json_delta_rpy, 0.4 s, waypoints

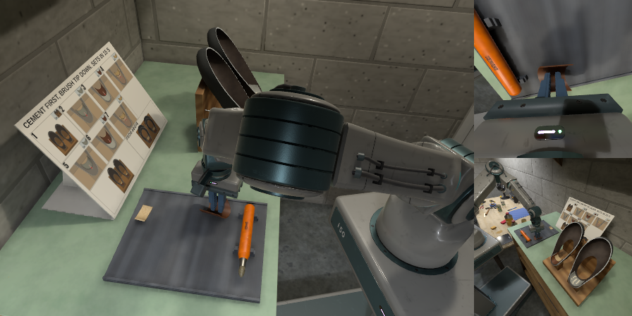R 422 -217 30, -1 0 -100, 88 -48 0, 9. Camera 501 311 665, -17 -73 -66, -98 19 4

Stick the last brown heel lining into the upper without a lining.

{"arm": {"position": {"x": -3.1, "y": 2.7, "z": 34.4}, "grip": 0.68}}
